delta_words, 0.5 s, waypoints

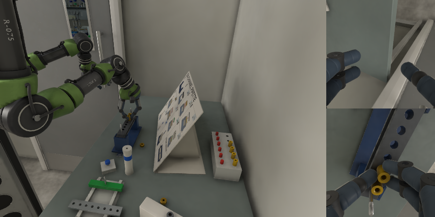R -144 424 712, -9 100 -2, -93 -9 -35, 7, tips 0 -12 146, 12 11 147, -12 12 147. L -316 367 947, 51 85 15, -85 48 20, 50, tips 0 34 146, 12 -33 147, -12 -33 147. Base. Camera 533, 1 47 88, 100 -2 0

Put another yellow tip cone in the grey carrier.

R right 5 up 32 near 1 tipaway 0 open 12t500494500i500507500m500505499 L right 0 open 1t500500500i500500500m500500500 B500500500
